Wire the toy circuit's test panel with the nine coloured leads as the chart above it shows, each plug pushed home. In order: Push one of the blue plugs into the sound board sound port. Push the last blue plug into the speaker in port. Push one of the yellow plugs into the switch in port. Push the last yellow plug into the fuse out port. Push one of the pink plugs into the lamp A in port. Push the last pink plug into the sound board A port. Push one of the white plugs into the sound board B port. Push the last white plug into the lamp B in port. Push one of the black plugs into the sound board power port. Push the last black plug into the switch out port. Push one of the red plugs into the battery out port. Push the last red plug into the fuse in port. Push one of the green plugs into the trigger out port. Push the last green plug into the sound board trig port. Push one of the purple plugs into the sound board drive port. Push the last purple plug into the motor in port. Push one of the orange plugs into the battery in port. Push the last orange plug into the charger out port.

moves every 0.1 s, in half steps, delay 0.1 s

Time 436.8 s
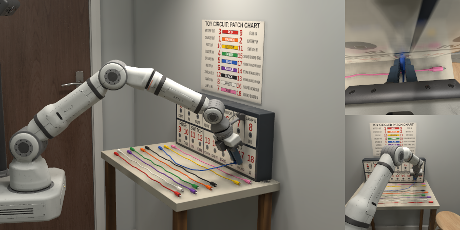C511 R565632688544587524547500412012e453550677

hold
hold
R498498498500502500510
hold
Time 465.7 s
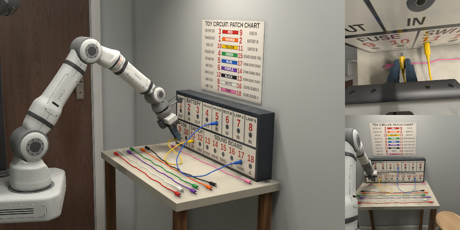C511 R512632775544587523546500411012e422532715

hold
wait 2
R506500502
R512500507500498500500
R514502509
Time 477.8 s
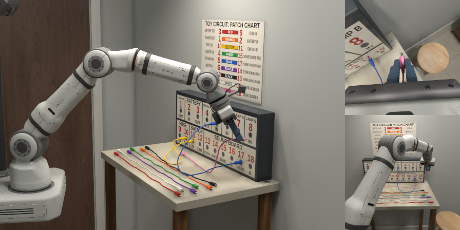C511 R560601658550587502504500400012e441539670

R454492582500468500500
R464504592500466502500
R478512593500466502500
R502516584500468500500
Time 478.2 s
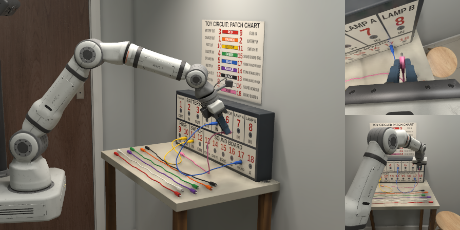C511 R552600676548587514528500404012e433532674

R521514569502472500500
R530512547502478500500
R527508527500486500500
R513502513500494500500
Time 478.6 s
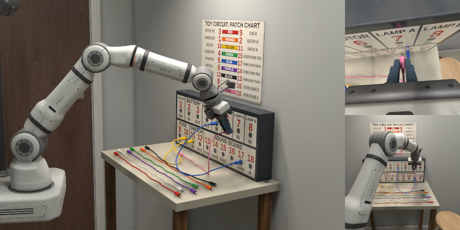C511 R556603689544587523545500411012e438535678

hold
hold
R500500498
hold
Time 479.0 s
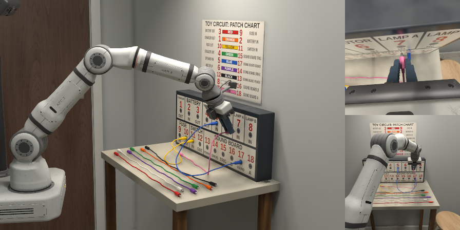C511 R557603690544587523547500412012e440537678

hold
R508500504
R516500509500500498500
R518500509
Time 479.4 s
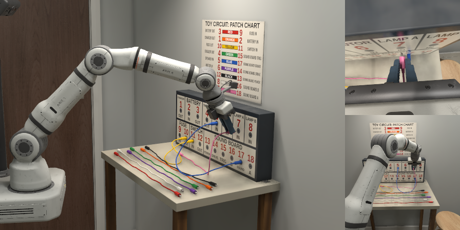C511 R558604691544587523547500412012e441538678

R514498507
R514498507
R518500509
R518500509
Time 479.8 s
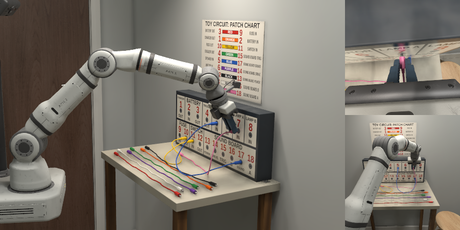C511 R561603692544587523547500412012e443540679

R520500509
hold
R512500505
hold
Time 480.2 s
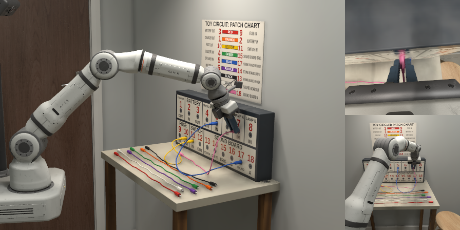C511 R562603693543587523547500412012e445542680

hold
R506500502
R500500498
R498500498
hold
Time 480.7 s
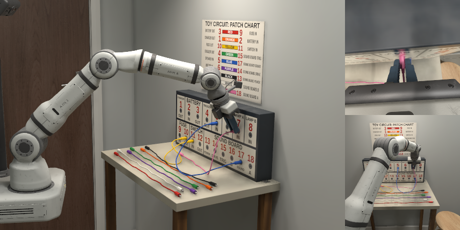C511 R562603693544587523547500412012e444541679

R498500498
hold
R498500498500500500510
hold
hold
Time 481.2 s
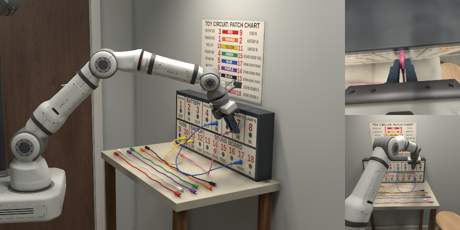C511 R562603693545586524547500412012e444541679

hold
R498498500
R488484497500494500500
R476468501500488500500
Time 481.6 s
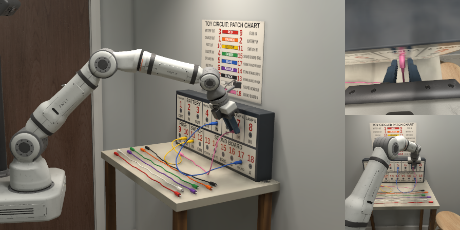C511 R561603693544586524547500412022e444540679

R459458514500480500500
R442462531500472502509
R433476553500470502500
R429490569500470500500
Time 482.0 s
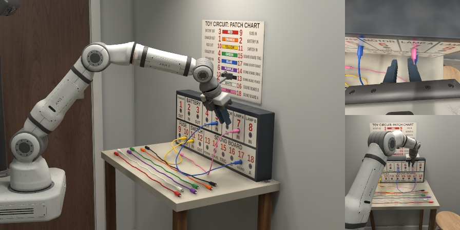C511 R552595697540587531561500421022e437535679

R430500579500470500500
R432506581502470500500
R436514583502470502500
R440520583500470502500
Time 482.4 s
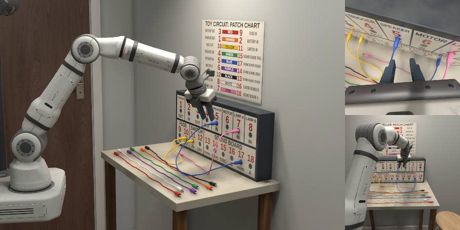C511 R537596714532586539578500437031e428528683

R446532582500470500500
R450542580500468500500
R456554576500466502500
R462562574500464502500
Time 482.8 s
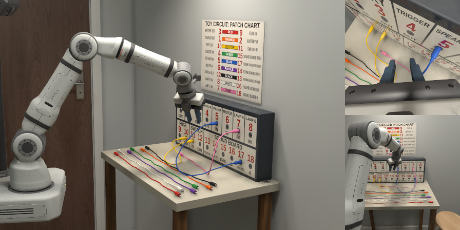C511 R525604732522587545590500457031e425527688

R467570571502464500500
R469572565502466500500
R473574555500470500500
R480572543500474500500
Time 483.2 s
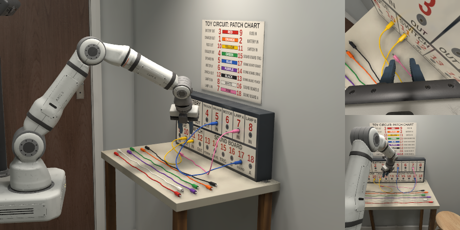C511 R518619747509587549598500482031e430531695

R487558525500482500500
R493540512502492500500
R498520504
R500506498500498500500
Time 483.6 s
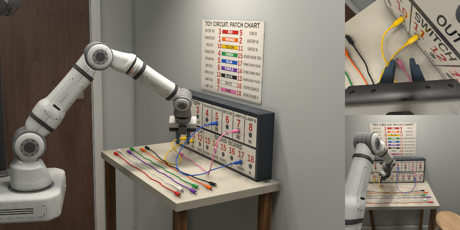C511 R516631752504586550600500493031e435536699

hold
hold
R496514502500496500497
R490530502500492500500
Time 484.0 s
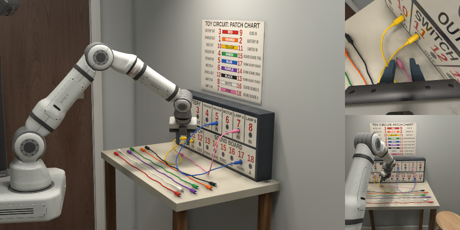C511 R516631752503586550600500494031e436536699

R490544502500492500500
R492548500500494500500
R496540500
R498528500
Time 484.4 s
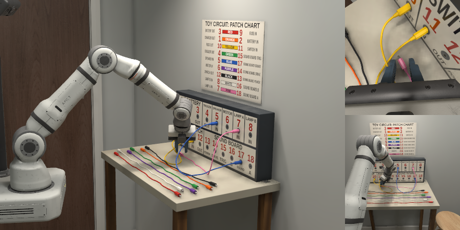C511 R514641752500587550600500499027e439539700

R498514500
R500504500
hold
R500502500498500500472
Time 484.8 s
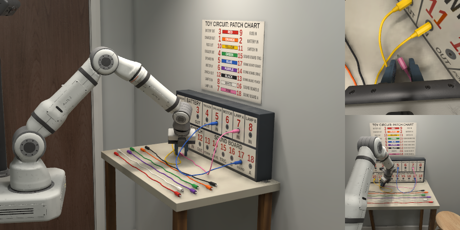C511 R514643752500586550600500499027e440540700

hold
R500500500
hold
hold
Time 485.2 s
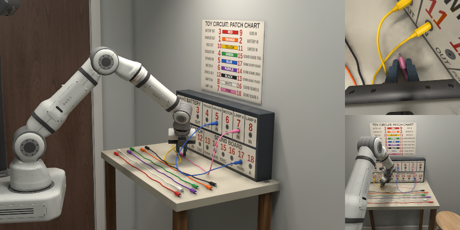C511 R514643752501587550600500499013e440540700

hold
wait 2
R500482498
R498460492502502500500
R493440476502510500500
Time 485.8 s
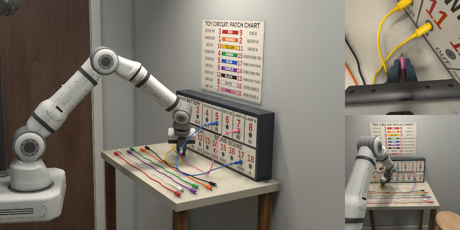C511 R514642752500587550600500499012e440540700

R486436455500518500500
R479442433498524500500
R472458417500530502500
R470474407500534502500
